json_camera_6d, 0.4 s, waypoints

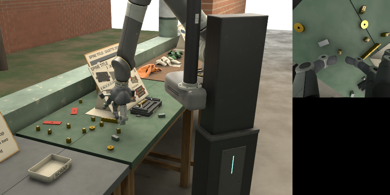R -130 107 1418, -12 90 41, -40 -42 81, 21, tips 0 -23 158, 30 124 157, 0 21 160, -30 124 157. Base. Camera 1462, 0 -94 -35
{"arm": {"position": [-0.130, 0.107, 1.418], "rotation": [-0.910, 0.068, -0.409, -0.398, -0.423, 0.814], "gripper": 0.021, "thumb": [0.000, -0.023, 0.158], "index": [0.030, 0.124, 0.157], "middle": [0.000, 0.021, 0.160], "ring": [-0.030, 0.124, 0.157]}, "base": [0.000, 0.000, 0.000]}

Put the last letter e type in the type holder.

{"arm": {"position": [-0.131, 0.111, 1.421], "rotation": [-0.938, -0.155, 0.309, 0.346, -0.419, 0.840], "gripper": 0.021, "thumb": [0.000, -0.023, 0.158], "index": [0.030, 0.125, 0.157], "middle": [0.000, 0.021, 0.160], "ring": [-0.030, 0.125, 0.157]}, "base": [0.000, 0.000, 0.000]}
